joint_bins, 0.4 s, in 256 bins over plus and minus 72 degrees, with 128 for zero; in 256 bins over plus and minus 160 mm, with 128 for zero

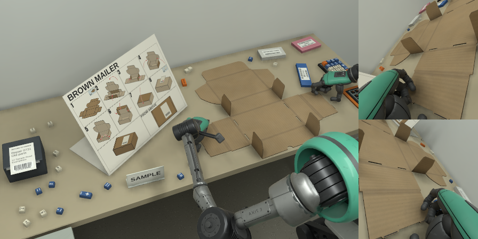R joints 37 62 -40 93 90 -44 -35, 541 -273 2, 10 12 -99, 71 69 15, 30, tips 16 16 107, 16 78 107, 6 43 75, -10 41 66, -21 39 60. L joints 26 44 -17 93 72 -60 -36, 548 256 3, 10 -10 -99, -70 70 -14, 30, tips 16 -16 107, 16 -78 107, 6 -43 74, -10 -40 66, -21 -39 60. Torso joints 232. Base. Camera -314 752 1089, 64 -31 -70, -43 -90 0

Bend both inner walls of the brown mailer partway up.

128 127 128 127 128 128 127 79 128 128 128 128 128 128 128 128 128 128 128 128 128 128 128 128 127 127 126 128 128 127 81 128 128 128 128 128 128 128 128 128 128 128 128 128 128 128 128 128 128 128
